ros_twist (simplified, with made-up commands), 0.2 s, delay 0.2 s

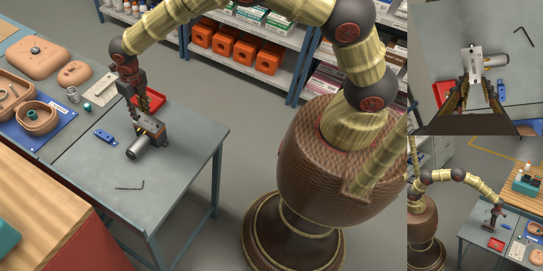R 701 122 126, 0 0 -100, 26 97 0, 31. Base. Camera 198 716 1017, 23 -54 -81, -92 -39 -1

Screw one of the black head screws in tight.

twist: {linear: {x: 0.002, y: 0.000, z: -0.001}, angular: {x: 0.00, y: 0.00, z: 0.00}}
gripper: {position: 0.016}
cmd_vel: {linear: {x: 0.000, y: 0.000}, angular: {z: 0.00}}
